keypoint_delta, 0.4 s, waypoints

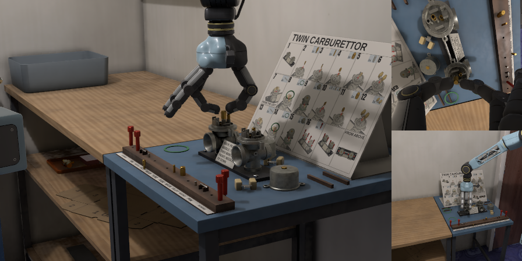R 54 320 1463, 1 100 0, -99 0 -11, 12, tips 0 -19 158, 30 124 157, 0 17 160, -30 124 157. Base. Camera 1232, -1 24 97, 100 3 0

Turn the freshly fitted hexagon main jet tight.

R500500500495500499504500500t500503500i500500501m500497500r500500501 B500500500
